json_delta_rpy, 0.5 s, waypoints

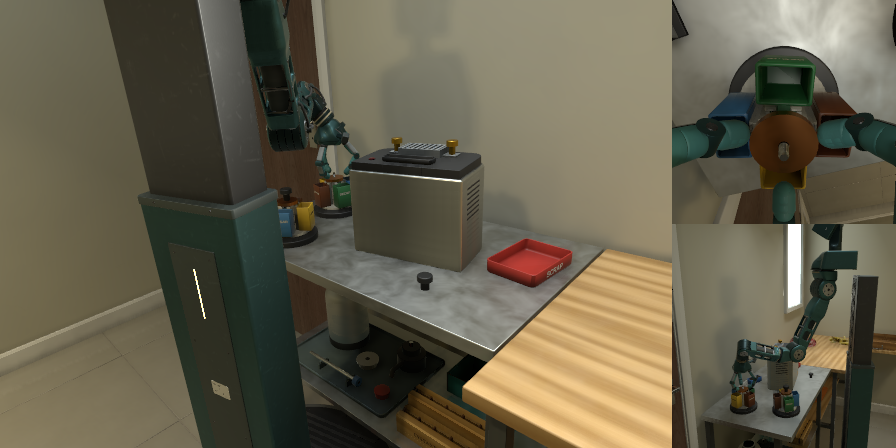R 474 128 116, 0 0 -100, -49 87 0, 56, tips 0 -37 143, 31 18 142, -31 18 142. Base. Camera -628 -611 470, 77 52 -36, 53 -84 -9

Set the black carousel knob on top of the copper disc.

{"arm": {"position": {"x": -31.7, "y": -38.7, "z": 30.6}, "rotation": {"roll": 3.2, "pitch": -9.8, "yaw": -10.9}, "grip": 0.31, "thumb": {"thumb_x": 0.0, "thumb_y": 4.9, "thumb_z": -5.4}, "index": {"index_x": -3.5, "index_y": -2.0, "index_z": -5.6}, "middle": {"middle_x": 3.9, "middle_y": -2.5, "middle_z": -5.5}}}
